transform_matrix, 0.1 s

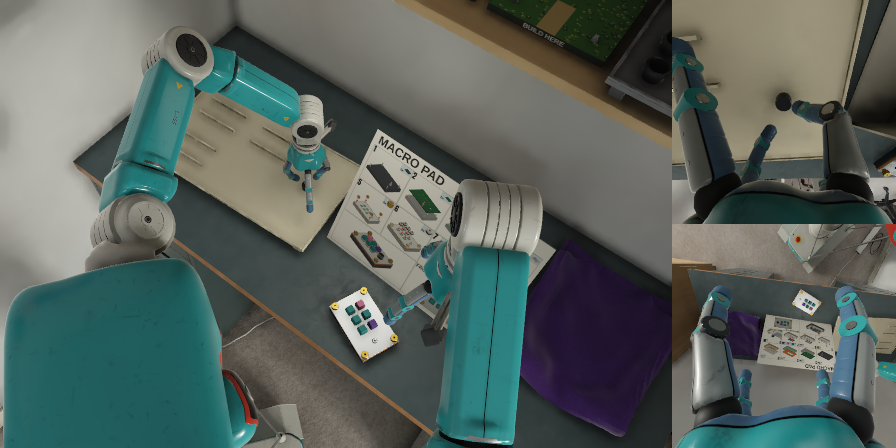R 419 35 559, 0 0 -100, -1 100 0, 126, tips 0 -73 123, 72 0 123, 0 72 123, -72 0 123. L 364 562 80, -1 0 -100, 99 -14 -1, 29, tips 0 21 123, 96 0 108, 0 -21 123, -94 0 111. Base. Camera 194 -184 1245, 15 46 -88, 97 -25 4
right matrix: -1.000 -0.006 -0.003 0.419 -0.006 1.000 0.001 0.035 0.003 0.001 -1.000 0.559; gripper: 0.126; thumb: 0.000 -0.073 0.123; index: 0.072 0.000 0.123; middle: 0.000 0.072 0.123; ring: -0.072 0.000 0.123
left matrix: 0.144 0.990 -0.006 0.364 0.990 -0.144 0.003 0.562 0.002 -0.006 -1.000 0.080; gripper: 0.029; thumb: 0.000 0.021 0.123; index: 0.096 0.000 0.108; middle: 0.000 -0.021 0.123; ring: -0.094 0.000 0.111
base: 0.000 0.000 0.000

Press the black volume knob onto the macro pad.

left matrix: 0.144 0.990 -0.006 0.364 0.990 -0.144 0.003 0.563 0.002 -0.006 -1.000 0.070; index: 0.096 0.000 0.109; ring: -0.097 0.000 0.108
